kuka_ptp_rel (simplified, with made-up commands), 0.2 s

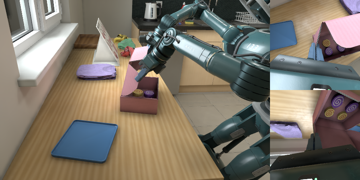R joints 126 39 -120 105 -91 51 38, 554 -134 178, 55 20 -81, -46 88 -10, 2. L joints 103 46 -91 105 78 -67 33, 556 144 173, 54 -22 -81, -47 -88 -8, 2. Torso joints 259. Base. Camera 521 907 488, 6 -90 -43, -100 -8 4

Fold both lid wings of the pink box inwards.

R: PTP_REL {A1 -0.75, A2 1.27, A3 0.67, A4 -0.96, A5 2.45, A6 -0.66, A7 -7.45}
R: GRIP(0.1)
L: PTP_REL {A1 -0.60, A2 1.04, A3 0.59, A4 -0.46, A5 1.43, A6 1.10, A7 -6.07}
L: GRIP(0.0)
